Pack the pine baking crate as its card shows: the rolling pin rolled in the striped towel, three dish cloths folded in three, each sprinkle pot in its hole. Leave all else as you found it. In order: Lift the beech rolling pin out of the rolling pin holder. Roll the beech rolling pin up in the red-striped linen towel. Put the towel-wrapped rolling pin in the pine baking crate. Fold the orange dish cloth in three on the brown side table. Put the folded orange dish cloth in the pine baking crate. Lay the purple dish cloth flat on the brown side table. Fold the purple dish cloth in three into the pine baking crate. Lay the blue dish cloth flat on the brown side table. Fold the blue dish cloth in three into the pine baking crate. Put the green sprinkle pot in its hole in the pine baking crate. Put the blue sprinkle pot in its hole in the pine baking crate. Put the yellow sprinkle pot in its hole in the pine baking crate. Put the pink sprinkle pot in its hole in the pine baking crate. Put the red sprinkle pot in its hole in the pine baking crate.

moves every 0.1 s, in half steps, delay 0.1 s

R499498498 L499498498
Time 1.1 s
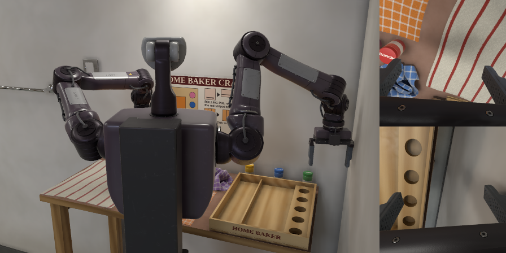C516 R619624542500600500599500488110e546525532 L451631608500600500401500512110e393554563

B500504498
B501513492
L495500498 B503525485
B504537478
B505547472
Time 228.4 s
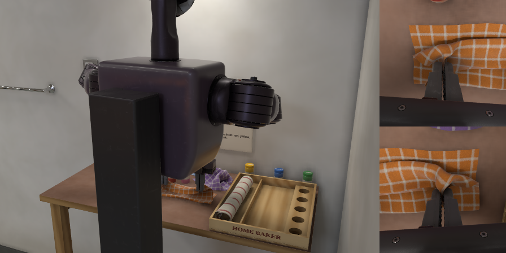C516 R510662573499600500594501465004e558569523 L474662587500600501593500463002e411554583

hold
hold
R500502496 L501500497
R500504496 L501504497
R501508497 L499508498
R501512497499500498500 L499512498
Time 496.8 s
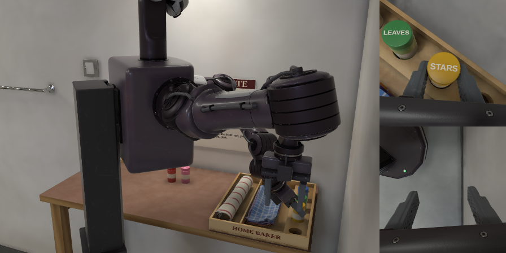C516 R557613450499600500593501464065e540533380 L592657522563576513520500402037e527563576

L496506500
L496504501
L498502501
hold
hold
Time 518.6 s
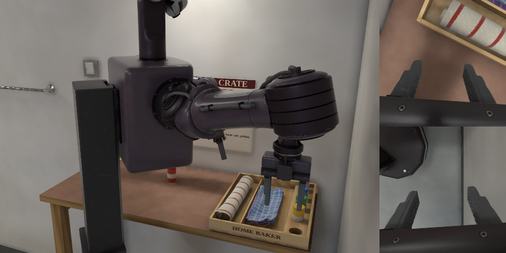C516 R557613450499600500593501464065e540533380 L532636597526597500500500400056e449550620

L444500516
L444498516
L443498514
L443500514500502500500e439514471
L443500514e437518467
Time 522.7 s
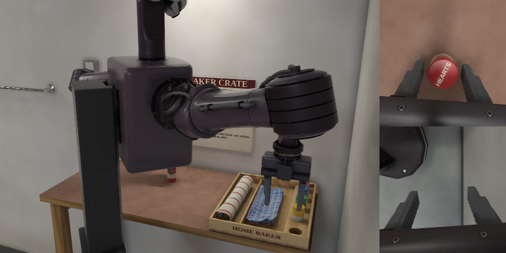C516 R557613450499600500593501464065e540532380 L481658612525597499496500400050e399560590

L499498498500500500497
hold
L497500499500500500497
hold
L499498498500500500497
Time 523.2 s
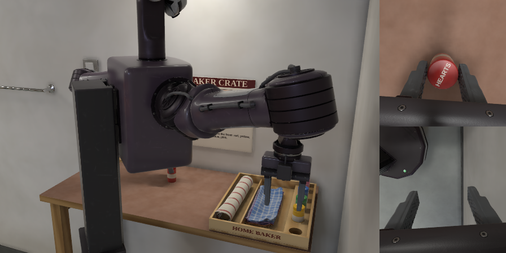C516 R557613450499600500593501464065e540532380 L481658612525597499496500400041e399560590

L499498498
L499498498501500497497
hold
L497500499500500500497
hold
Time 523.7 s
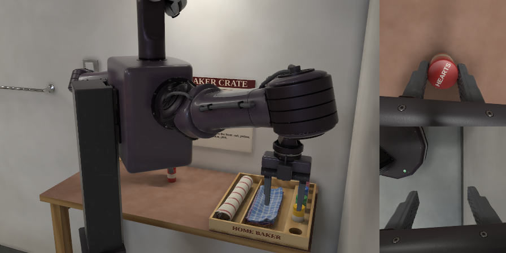C516 R557613450499600500593501464065e540532380 L481658612526597499496500400037e399560589

hold
hold
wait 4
L499492498
L499482498
L499468498e492498490
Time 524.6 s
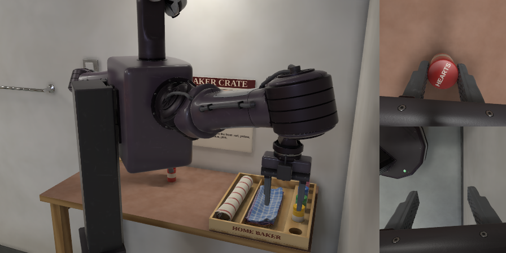C516 R557613450499600500593501464065e540533380 L481657612526597499496500400037e399559590

L501454497e494500490
L509444494e499498496
L516440491e501494504
L527444487e510498515
L541452484e521500530
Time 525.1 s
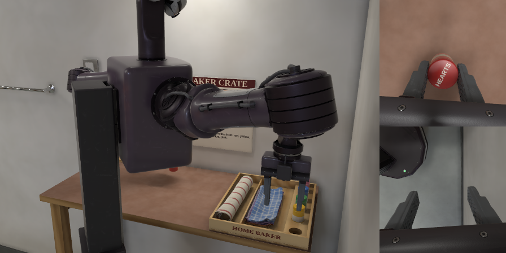C516 R557613450499600500593501464065e540532380 L484643610526597499496500400037e398558588

L546466481e528500538
L546480481e534498542
L548488481500502500500e540496546
L552490479e543498547
L555490476
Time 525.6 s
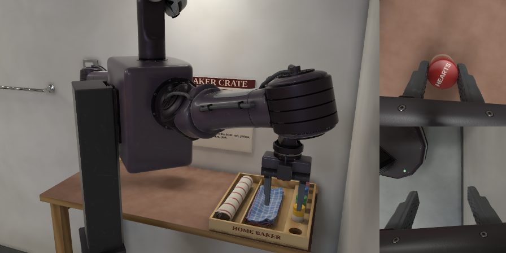C516 R557613450499600500593501464065e540533380 L497636605525597499495500400037e406558598

L556492473
L558492472500502500500
L561492474
L562494473
L562494471499502498500
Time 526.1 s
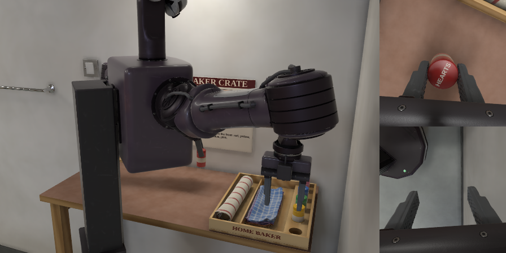C516 R557613450499600500593501464065e540533380 L514635598525597498494500400037e423555611

L561494469
L561494469
L561496469
L559496470500502500500
L555496471
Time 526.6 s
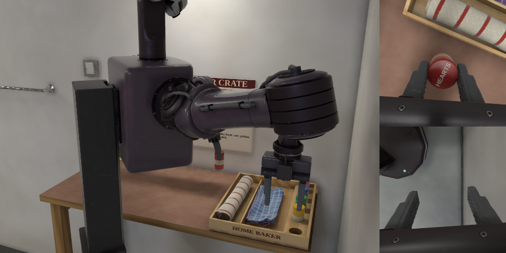C516 R557613450499600500593501464065e540533380 L531634590526597498493500400037e446550620

L553498470e579482505
L549498467502502499500e580482500
L549496465e572484497
L546498460499502498500
R497498499 L547498455
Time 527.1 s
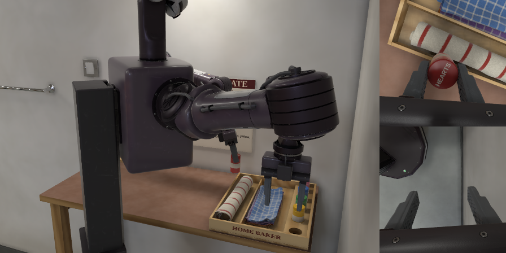C516 R557613450499600500593501464065e540533380 L546634581525597498491500400037e467545620

L543498452500502500500
L543498451
L541498447500502500500
L539498446499504498500
L536500445
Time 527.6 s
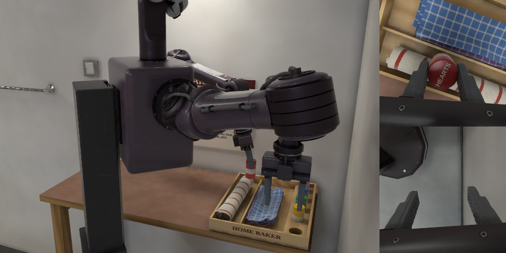C516 R557613450499600500593501464065e540533380 L559634566525597497489500401037e487544616

L531500444
L531498444500502500500e563492464
L530498445e557492464
L528500446500502500500
L525500445500504500500
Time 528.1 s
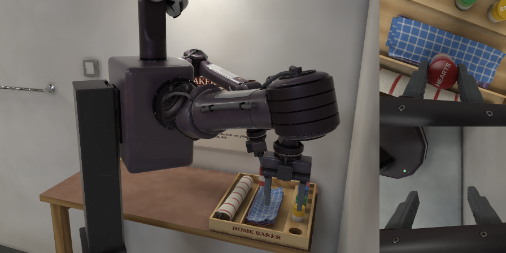C516 R557613450499600500593501464065e540533380 L568634551525597497487500401037e503543607

L523498444
L517500441499502498500
L514500438499502498500
L513500436
L513502436500504500500
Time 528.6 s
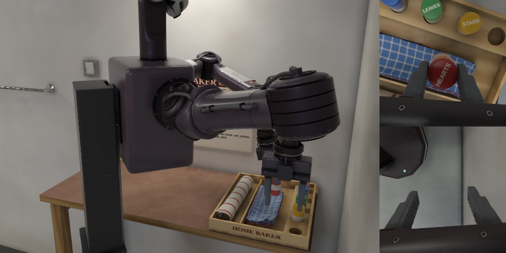C516 R557613450499600500593501464065e540533380 L574635534525597496485500401037e516544596

L513504436
L514504438
L513504441499502498500
L514508443499504498500
L517514446
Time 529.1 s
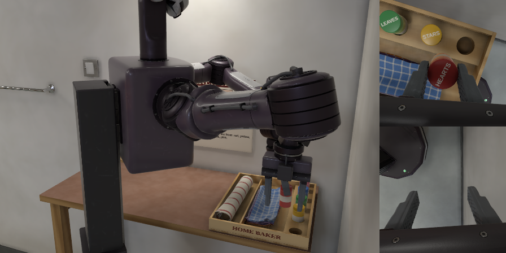C516 R557613450499600500593501464065e540533380 L579637516525597495482500402037e525547582

L520522449500502500500
L520532453500504500500
L513538467
L507536484
L502528495
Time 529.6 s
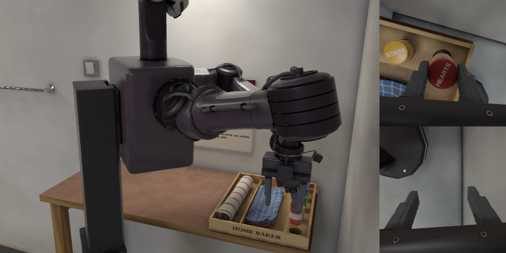C516 R557613450499600500593501464065e540533380 L584645503525597495480500402037e531552568

L497518499e503506490
L496508501
hold
L498498501
hold
hold
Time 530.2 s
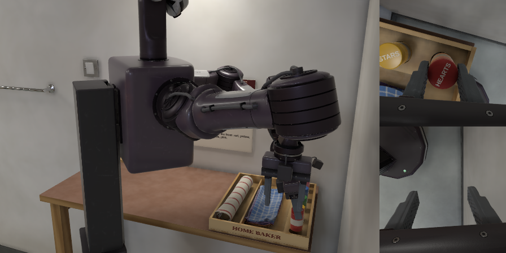C516 R557613450499600500593501464065e540532380 L584649503525597495480500402037e532554566

hold
hold
L496498501
L495498504
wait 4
L496500501
L496502501
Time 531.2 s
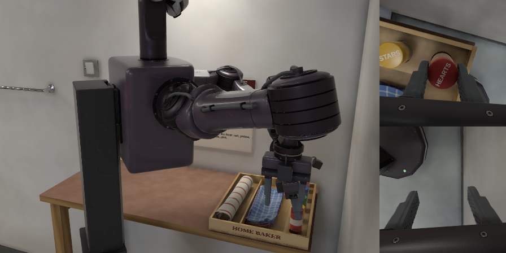C516 R557613450499600500593501464065e540532380 L584649503525597495480500402037e532554567

L496506501
L496508501
L496508501
L498508501
L498508501
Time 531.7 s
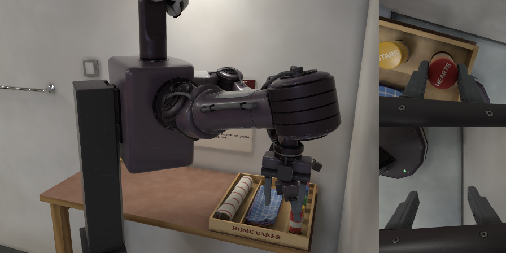C516 R557613450499600500593501464065e540532380 L584651504525597495480500402037e532555566

L496508501
L496508501
L496508501
L496508501
L498508501
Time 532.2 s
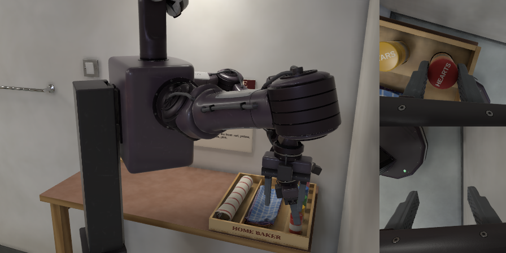C516 R557613450499600500593501464065e540532380 L584654504525597495480500402037e532557566

L498506501
L498504501
L498504501
L496502501
hold
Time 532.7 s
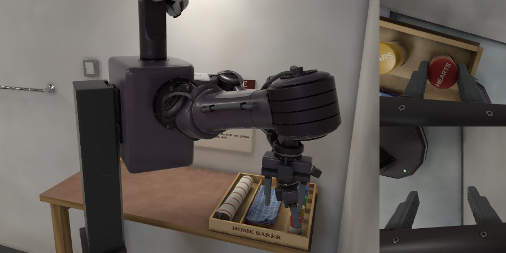C516 R557613450499600500593501464065e540532380 L584656504525597495480500402037e532558565

hold
hold
L496500501500500500519
hold
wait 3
L498498501
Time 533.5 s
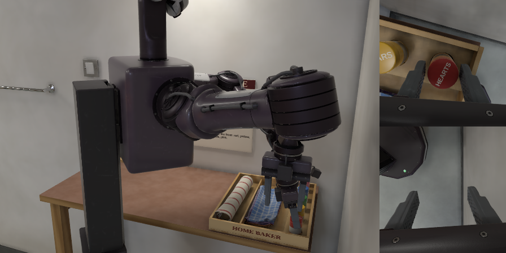C516 R557613450499600500593501464065e540532380 L584657504525597495480500402053e532558565

hold
hold
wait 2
L496490501
L494482500
L490468502
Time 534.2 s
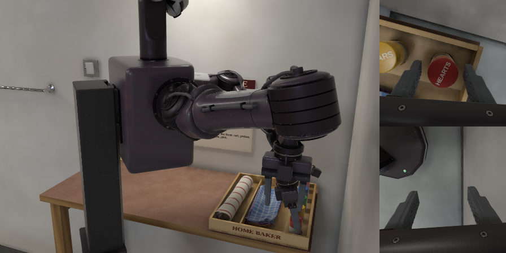C516 R557613450499600500593501464065e540532380 L583655504525597495480500402056e532558566

L488454503
L484442504
L484436504
L484444509501500497500
L482458514500500496500
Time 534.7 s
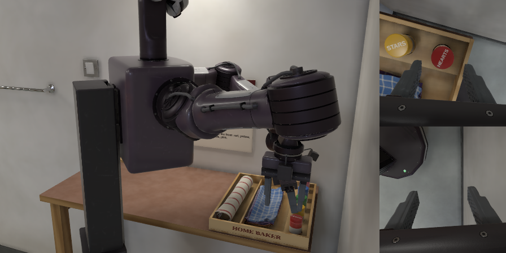C516 R557613450499600500593501464065e540532380 L581641504526597495480500402056e531551570

L480468525498498494500
L481472540497498493500
L480476553499500492500
L479478560499500492500
L477480567499500492500e458482562
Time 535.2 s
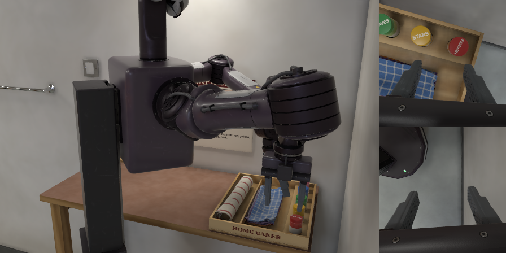C516 R557613450499600500593501464065e540532380 L576633515532594494481500402056e526546582

L477482572500498494500
L476484574500498494500
L475484572499500492500
L474484569499500492500
L470486566499500492500
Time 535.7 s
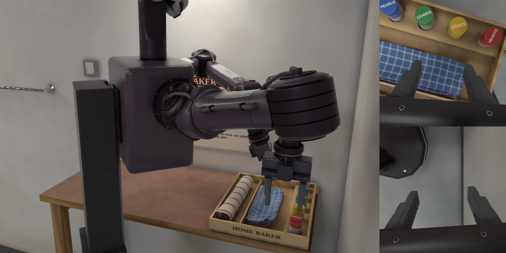C516 R557613450499600500593501464065e540533380 L570628534539592493482500402056e511543600

L471486561500500494500
L469484556500500494500
L467484552498500494500
L467484552498500494500e427498532
L465486553500500496500
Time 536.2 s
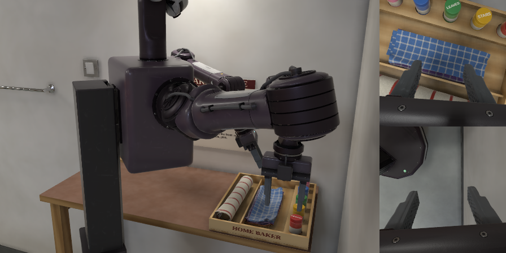C516 R557613450499600500593501464065e540533380 L562624551545589492482500402056e491543614

L464486551500500494500
L462486550498500494500
L461486552498500494500
L460486551500500494500
L459488549500500496500
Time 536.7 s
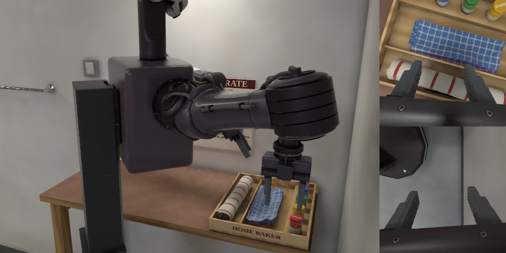C516 R557613450499600500593501464065e540533380 L553621566550586491482500402056e466545621

L459488549500498496500
L457488548500498494500
L457488548498500494500
L456490546499500496500
L458492541500500496500
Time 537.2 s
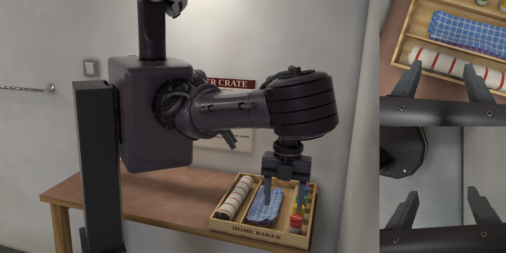C516 R557613450499600500593501464065e540533380 L541617579554583490482500402056e439551618

L464494534500500496500
L475494523
L484496513499500498500
L491498506
hold
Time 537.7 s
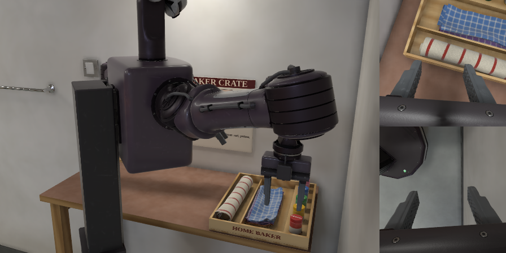C516 R557613450499600500593501464065e540533380 L534616587557582490482500402056e423554611

hold
hold
hold
L499498498
hold
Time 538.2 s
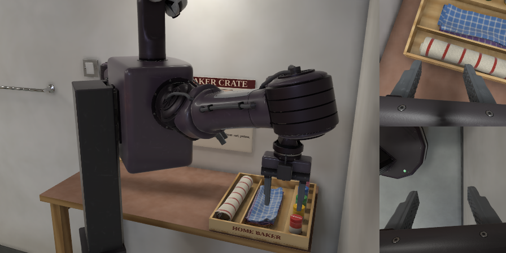C516 R557613450499600500593501464065e540533380 L534616587557582490482500402056e422555611

L499500498
hold
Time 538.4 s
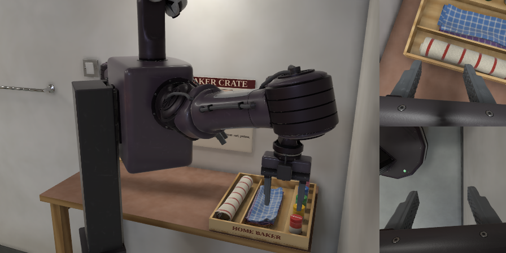C516 R557613450499600500593501464065e540533380 L534616587557582490482500402056e422555611

hold
hold
hold
hold
hold
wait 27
done
